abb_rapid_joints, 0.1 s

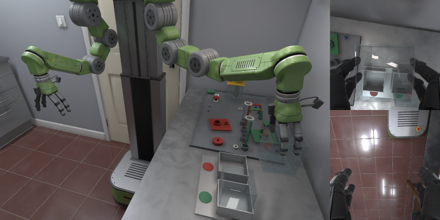R joints 14 -40 73 85 106 164 2, 373 -266 972, 0 0 -100, 0 100 0, 126, tips 18 -74 147, 18 74 147, -18 74 147, -18 -74 147. L joints 55 36 39 34 128 125 -94, 403 719 1041, -3 21 -98, 99 12 0, 94, tips 18 55 147, 18 -55 148, -18 -55 148, -18 55 148. Torso joints 776. Base. Camera 988 505 1454, -81 -26 -52, -30 95 -1
T_ROB_R: MoveAbsJ [13.6,-40.1,72.8,85.4,105.6,164.3,1.9], vmax, fine, tool0;
T_ROB_R: g_MoveTo 126.1;
T_ROB_R: Set_thumb [18.4,-73.8,146.7];
T_ROB_R: Set_index [18.4,73.6,146.7];
T_ROB_R: Set_middle [-18.4,73.6,146.7];
T_ROB_R: Set_ring [-18.4,-73.6,146.7];
T_ROB_L: MoveAbsJ [55.0,36.2,39.5,34.1,127.6,125.2,-94.3], vmax, fine, tool0;
T_ROB_L: g_MoveTo 94.1;
T_ROB_L: Set_thumb [18.5,55.1,147.4];
T_ROB_L: Set_index [18.4,-55.0,147.7];
T_ROB_L: Set_middle [-18.4,-55.0,147.9];
T_ROB_L: Set_ring [-18.4,55.0,147.9];
Set_torso [776.1];
Set_base [0.0,0.0,0.0];

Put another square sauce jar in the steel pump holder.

T_ROB_R: MoveAbsJ [13.5,-40.2,72.9,85.5,105.5,164.3,2.0], vmax, fine, tool0;
T_ROB_L: MoveAbsJ [55.1,36.0,39.7,34.2,127.7,125.4,-94.5], vmax, fine, tool0;
T_ROB_L: g_MoveTo 79.2;
T_ROB_L: Set_thumb [18.5,34.9,147.4];
T_ROB_L: Set_index [18.4,-24.1,146.6];
T_ROB_L: Set_middle [-18.4,-24.9,146.8];
T_ROB_L: Set_ring [-18.4,24.8,146.7];
Set_base [1.3,1.2,-0.7];
